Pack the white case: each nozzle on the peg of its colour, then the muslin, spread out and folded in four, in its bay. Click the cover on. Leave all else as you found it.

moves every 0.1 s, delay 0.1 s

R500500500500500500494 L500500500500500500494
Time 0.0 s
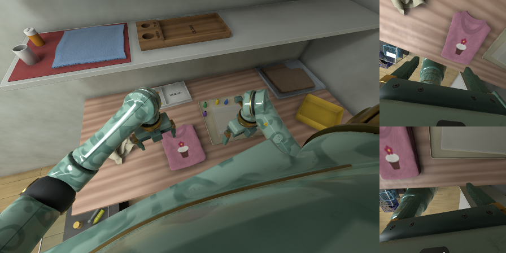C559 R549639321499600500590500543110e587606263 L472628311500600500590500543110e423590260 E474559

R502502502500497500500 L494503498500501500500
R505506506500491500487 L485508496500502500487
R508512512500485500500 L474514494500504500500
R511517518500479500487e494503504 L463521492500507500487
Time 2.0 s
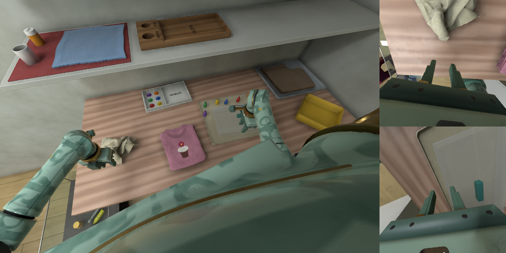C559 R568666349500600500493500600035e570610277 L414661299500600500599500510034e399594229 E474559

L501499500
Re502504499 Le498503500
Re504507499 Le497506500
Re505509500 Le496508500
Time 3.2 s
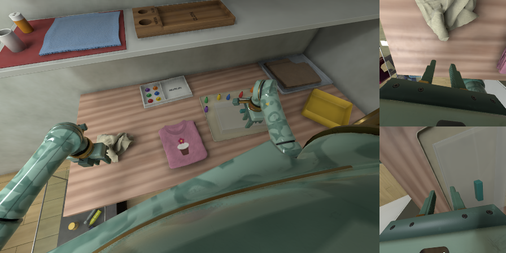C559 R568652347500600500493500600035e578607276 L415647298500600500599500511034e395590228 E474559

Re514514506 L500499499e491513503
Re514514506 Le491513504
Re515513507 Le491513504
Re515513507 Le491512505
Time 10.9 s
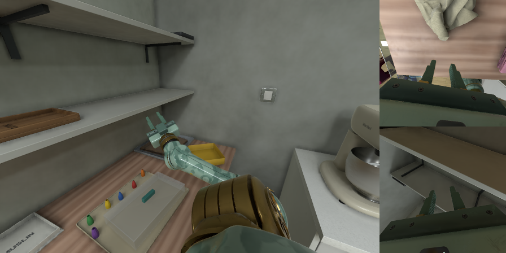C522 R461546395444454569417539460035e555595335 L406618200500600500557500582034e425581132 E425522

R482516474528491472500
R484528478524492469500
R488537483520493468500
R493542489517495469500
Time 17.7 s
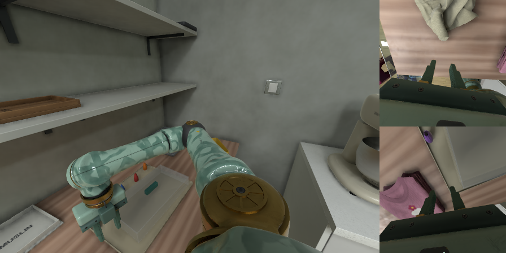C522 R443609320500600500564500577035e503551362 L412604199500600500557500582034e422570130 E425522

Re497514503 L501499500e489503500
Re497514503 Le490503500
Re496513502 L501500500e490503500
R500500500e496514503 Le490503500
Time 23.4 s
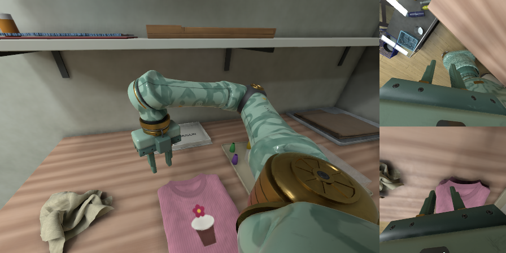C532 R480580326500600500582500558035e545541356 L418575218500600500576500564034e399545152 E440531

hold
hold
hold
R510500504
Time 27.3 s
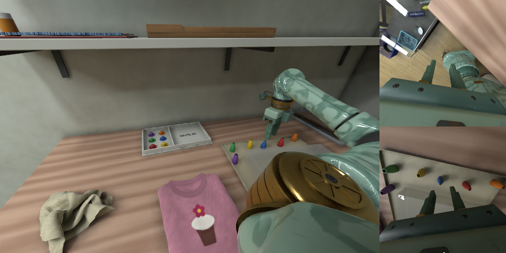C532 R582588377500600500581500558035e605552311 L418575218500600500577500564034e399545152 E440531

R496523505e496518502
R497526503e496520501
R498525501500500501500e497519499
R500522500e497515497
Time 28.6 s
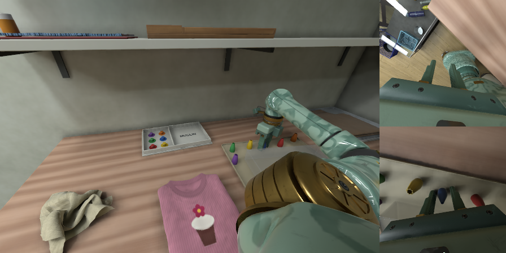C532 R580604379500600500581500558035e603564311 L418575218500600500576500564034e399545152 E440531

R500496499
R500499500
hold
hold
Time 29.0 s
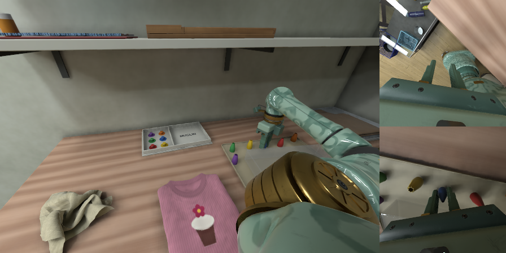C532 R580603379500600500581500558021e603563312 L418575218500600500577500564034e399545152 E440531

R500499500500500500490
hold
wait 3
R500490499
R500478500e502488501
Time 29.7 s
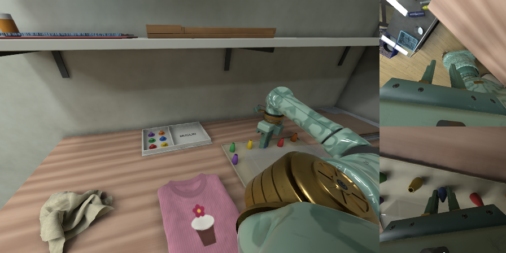C532 R580602379500600500581500558021e603563312 L418575218500600500576500564034e399545152 E440531

R495465501e501479507
R487459502e500472510
R471470504500500500500e496474515
R456487506e490484521
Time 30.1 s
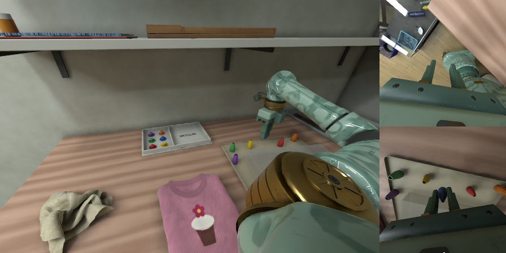C532 R576588380500600500581500558021e603554314 L418575218500600500576500564034e399545152 E440531

R448496508e486490524
R447499508e482492527
R447499507e480494527
R447499507e478493527
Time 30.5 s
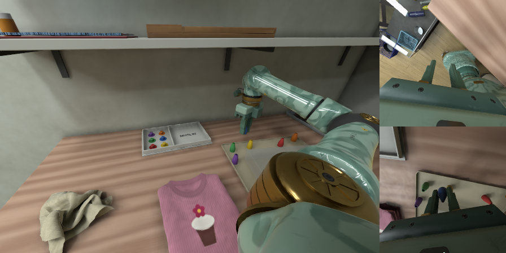C532 R554586383501600500581500558021e598548324 L418575218500600500577500564034e399545152 E440531

R447499508e474493529
R447499508e470494529
R447499508
R447500507
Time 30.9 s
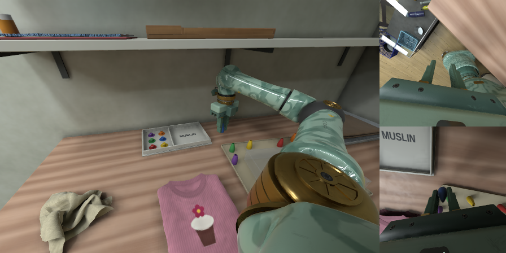C531 R531586386500600500581500558021e586545337 L418575218500600500576500564034e399545152 E440531

R447498507
R448499507
R447499508
R447499508
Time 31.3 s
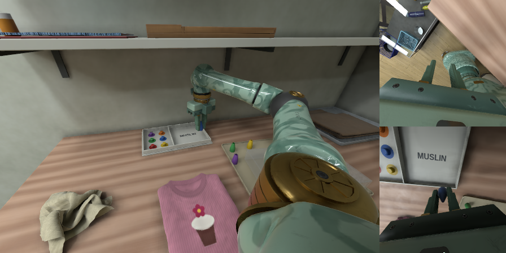C532 R508586389500600499581500558021e570543348 L418575218500600500577500564034e399545152 E440531

R448499508
R447499507e453495512
R449499507e452493509
R452498507
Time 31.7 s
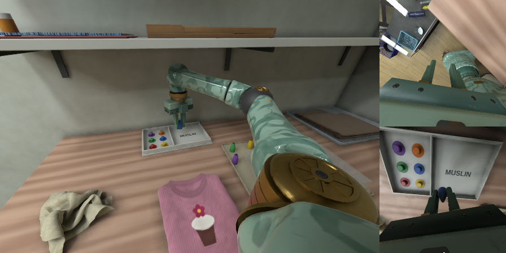C532 R485586392500600499581500558021e550542355 L418575218500600500576500564034e399545152 E440531

R463499506
R475499504
R488499502
R496499501
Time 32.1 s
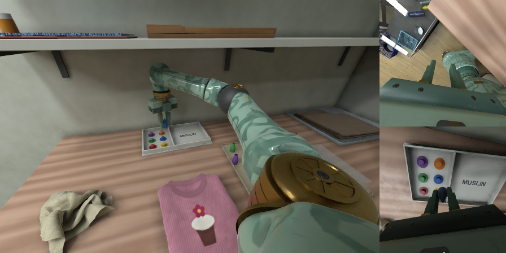C532 R471586394500600499581500558021e533540356 L418575218500600500577500564034e399545152 E440531

hold
hold
R499507500
R497515499
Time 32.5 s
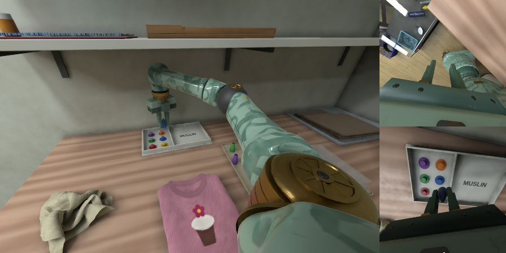C532 R470586394500600500581500558021e532540356 L418575218500600500577500564034e399545152 E440531

R494522499
R493526499
R496524499
R499518499
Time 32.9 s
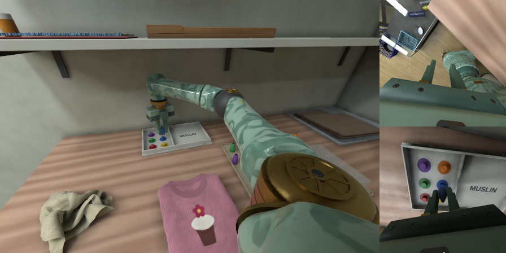C532 R468596393500600500581500559021e530544356 L418575218500600500576500564034e399545152 E440531

R501514500
R501511500
hold
R501501500
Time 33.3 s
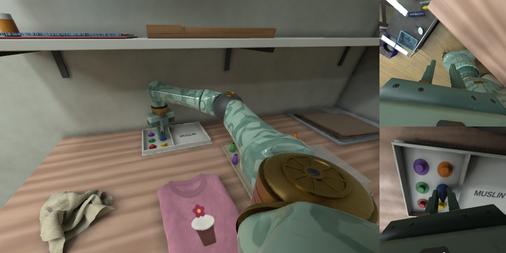C532 R468602393500600500581500558021e530546356 L418575218500600500576500564034e399545152 E440531

hold
hold
R500500499500500500510
R500499499500500500509
hold
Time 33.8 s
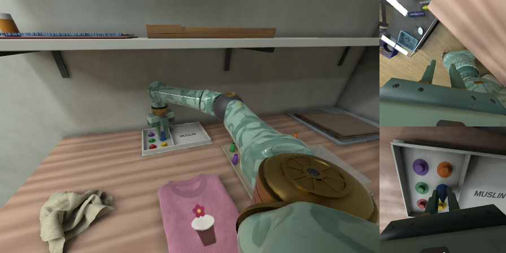C532 R468602393500600500581500558029e530546356 L418575218500600500576500564034e399545152 E440531

hold
hold
hold
R501490500
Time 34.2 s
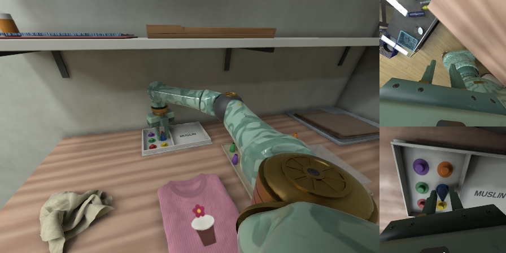C532 R468602393500600500581500558030e530546356 L418575218500600500577500564034e399545152 E440531

R502478500
R508466498
R517461496
R532473494
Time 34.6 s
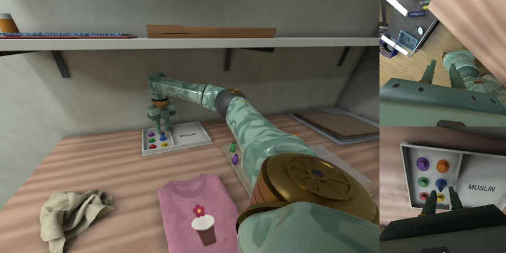C532 R470592393500600500581500558030e532543356 L418575218500600500577500564034e400545152 E440531

R546489492500501500500
R554499491
R554501491499501499503
R554502490
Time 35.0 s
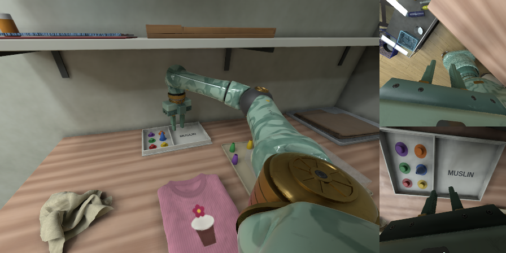C532 R489587390499600501582500558030e550542355 L418575218500600500577500564034e399545152 E440531

R554502490
R555502491
R555502491500501500500
R555502490e543507475
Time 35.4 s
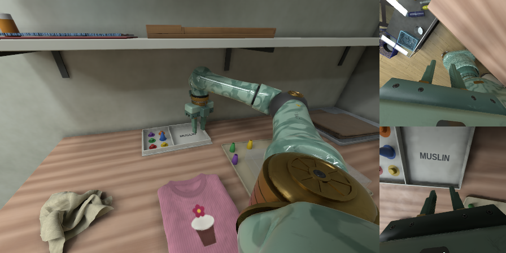C532 R512588387500600500582500557033e570543348 L418575218500600500576500564034e399545152 E440531

R554502490
R554503491499501500500
R554502491
R554502490e529507470
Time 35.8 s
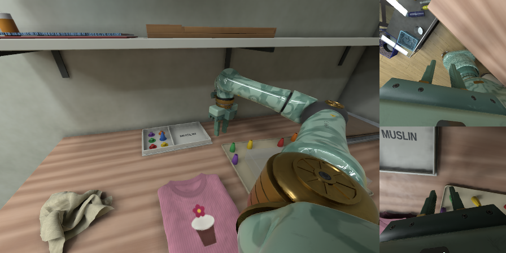C532 R535589383499600500583500556033e587545336 L418575218500600500577500564034e399545152 E440531

R554502490500500500503e527509468
R552502491500501500500e522508471
R549502492e518507473
R539501493e513505479
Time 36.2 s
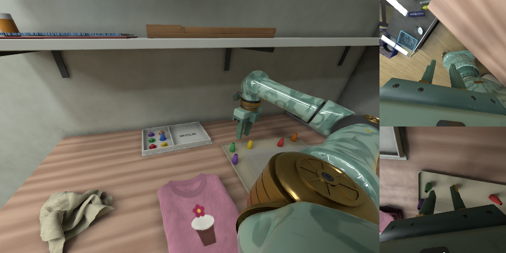C532 R557589379499600500583500555036e599548323 L418575218500600500576500564034e399545152 E440531

R527501495e508504486
R513500497e504501493
R504500499e501501498
hold
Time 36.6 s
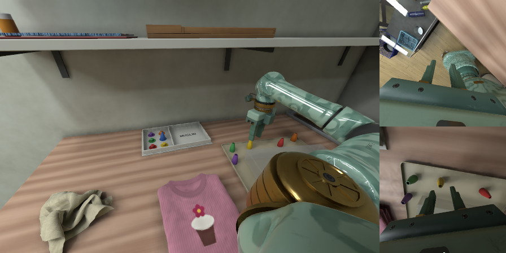C532 R567590378499600500583500555036e603550316 L418575218500600500576500564034e399545152 E440531

hold
R497506502
R494513504
R495520504
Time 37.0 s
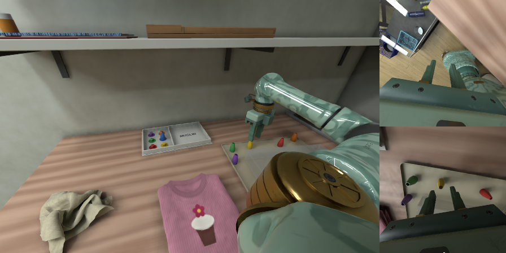C531 R566592378500600500584500555036e603551316 L418575218500600500577500564034e399545152 E440531

R498523502
R500522500500500500500e498513500
R500517500e498512500
R500509500
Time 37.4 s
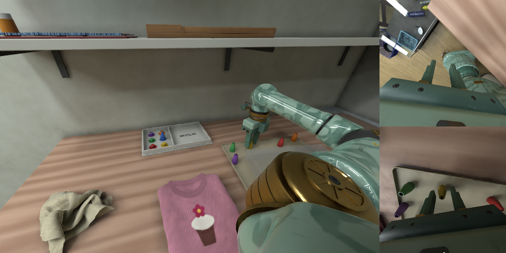C532 R565601379500600500584500555036e602555317 L418575218500600500577500564034e399545152 E440531

hold
hold
R500500499500500500477
hold
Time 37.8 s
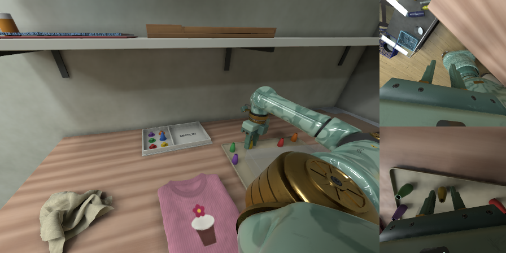C532 R565602379500600500584500555036e602557317 L418575218500600500576500564034e399545152 E440531

hold
hold
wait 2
R501488500
R499476500
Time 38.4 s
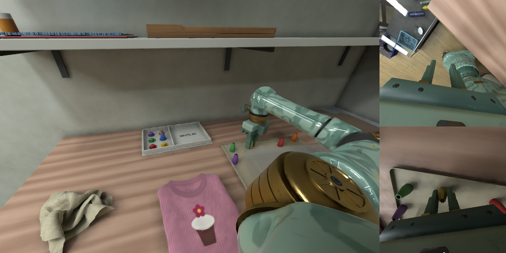C532 R565602379500600500584500555021e602557316 L418575218500600500576500564034e399545152 E440531

R492464500e498481508
R482459501e494477514
R466471502e488481521
R451488502e481487528
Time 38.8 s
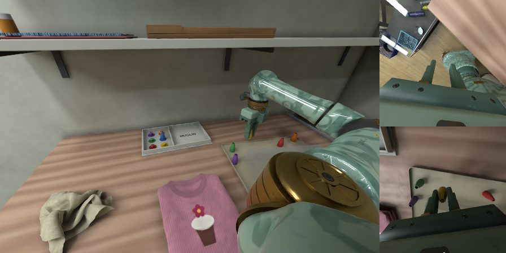C532 R560587380500600500584500555021e601549320 L418575218500600500576500564034e399545152 E440531

R443497502500500500500e478492529
R443499502e474493530
R443499502e470495531
R444499502
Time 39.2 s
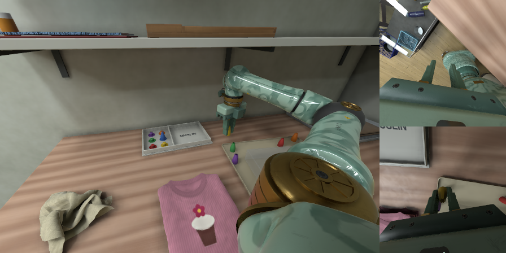C532 R536585380500600500584500555021e592544332 L419575218500600500577500564034e399544152 E440531

R444499502
R444500502
R443499503
R444499503
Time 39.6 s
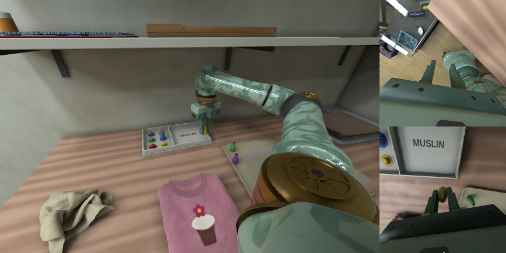C532 R512585381500600500584500555021e577542344 L419575218500600500577500564034e399544152 E440531

R443499502
R445499502e453497517
R445499502e450495514
R448498502
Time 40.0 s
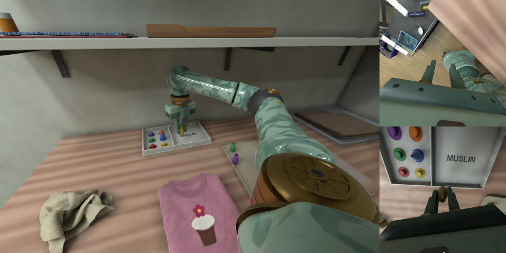C532 R488586382500600499584500555021e556543353 L418575218500600500576500564034e399545152 E440531

R459500502
R471499502
R486498501
R496498500
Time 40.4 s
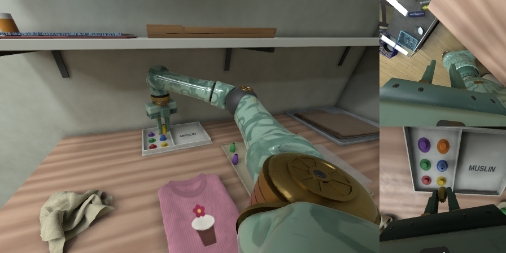C532 R472586382500600500584500555021e540542356 L418575218500600500577500564034e400545152 E440531

hold
hold
R501507500
R501515500
R501523499
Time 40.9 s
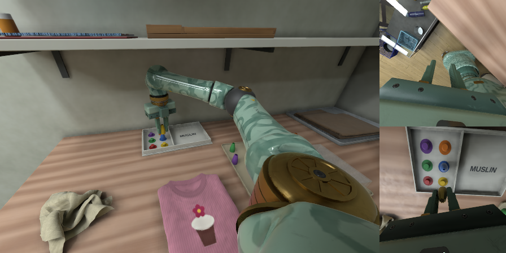C532 R471587382500600500584500555021e539542356 L418575218500600500576500564034e399545152 E440531

R501526499
R501523499
R501518500
R501514500
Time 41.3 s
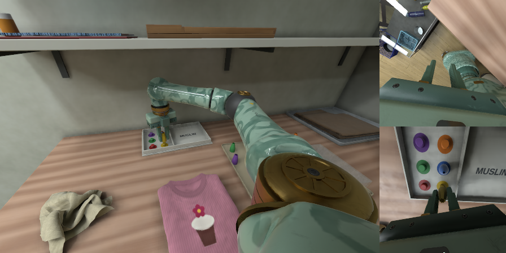C532 R471597382500600500584500555021e539546356 L418575218500600500576500564034e399545152 E440531

R501511500
R500506499
hold
hold
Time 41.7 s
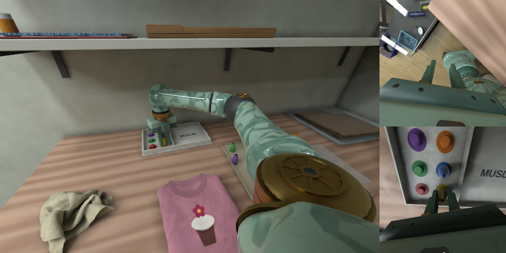C532 R471602382500600500584500555021e540547356 L418575218500600500576500564034e399545152 E440531

hold
R501499500500500500510
R501499500500500500509
hold
hold
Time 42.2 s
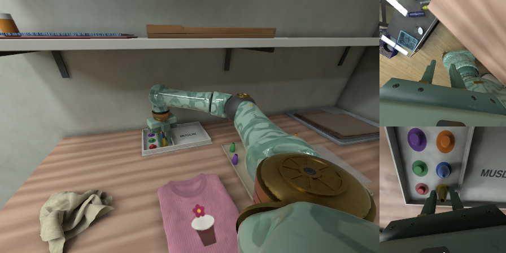C532 R471602382500600500584500555030e540547356 L418575218500600500576500564034e399545152 E440531

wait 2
R500488500
R502476500
R510465499
R521463499
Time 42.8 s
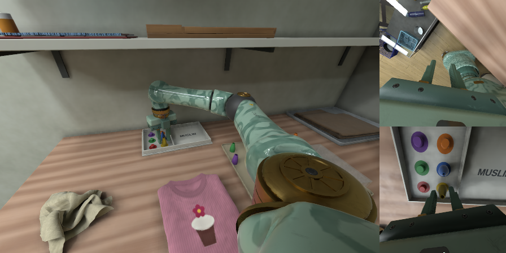C532 R472597382499600500584500555030e540546356 L418575218500600500577500564034e399545152 E440531

R537474500
R550490500
R557499499
R558501499
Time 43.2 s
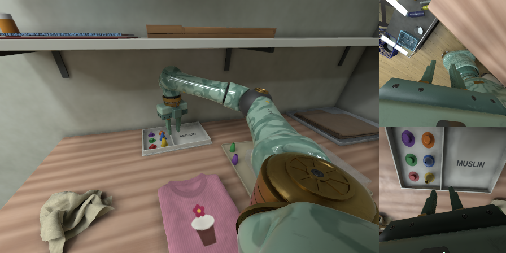C532 R486587382499600500584500555030e553543354 L418575218500600500576500564034e399545152 E440531

R557502499
R558502500
R558501500e542502477
R557501499500499499503
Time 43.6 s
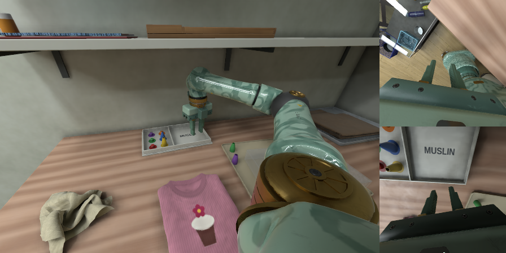C532 R510587382499600500584500555030e573542346 L418575218500600500576500564034e399545152 E440531

R555502499
R557502499
R556501499499500500500e529504472
R557501500e526507472
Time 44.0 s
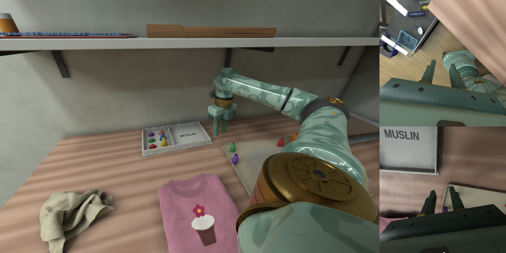C532 R534588382500600501583500556033e589543335 L418575218500600500577500564034e399545152 E440531

R557502500e522507474
R557502500e519507475
R556501499e516506477
R556501499e514507478
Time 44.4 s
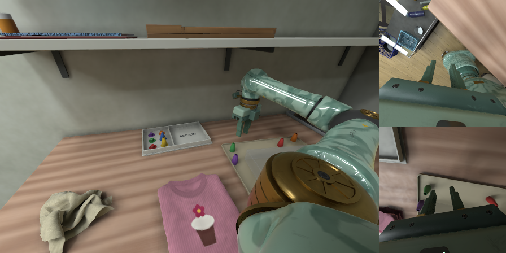C532 R558589383499600500583501556033e599546323 L418575218500600500576500564034e399545152 E440531

R556501499e511508481
R556502500e508509484
R553502500e506508487
R550501500e504507490
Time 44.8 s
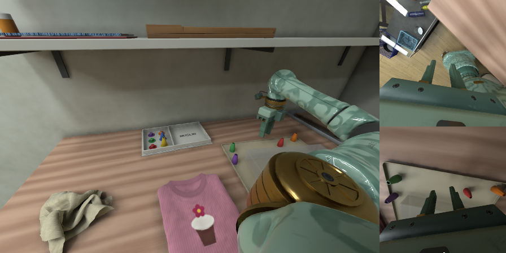C532 R582589383499600500583501556033e604550315 L418575218500600500576500564034e399545152 E440531

R540500499e502506495
R529500500
R515500500
R505500500
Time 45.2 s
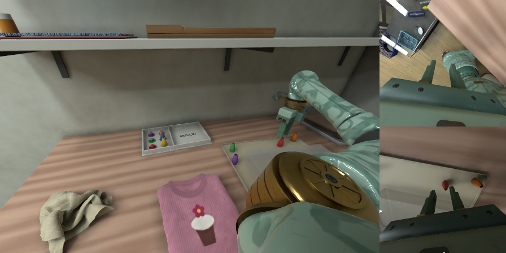C532 R600590383500600500583501556033e605552312 L418575218500600500576500564034e399545152 E440531

hold
hold
hold
R500507501
